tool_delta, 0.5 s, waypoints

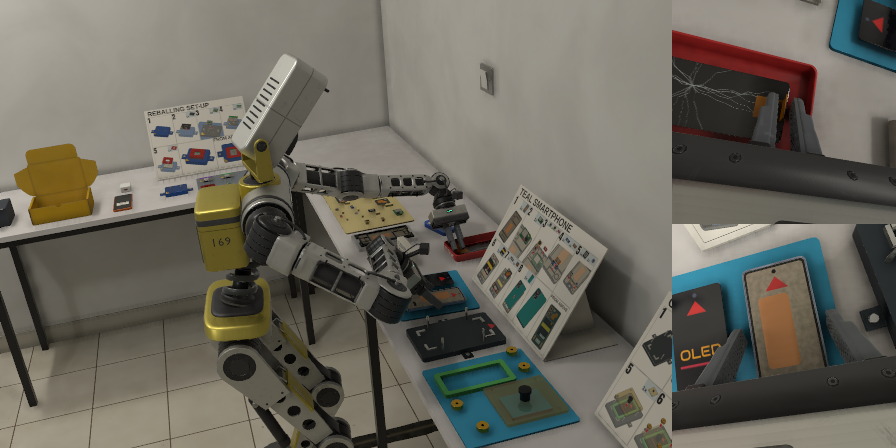R 159 1025 1708, 63 77 10, 15 0 -99, 86. L 267 1029 1988, 17 71 -68, -97 0 -24, 14. Base. Camera 1835, -4 42 91, 99 10 0

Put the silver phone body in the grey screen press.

R511500487499500499480 L512500488 B500500500
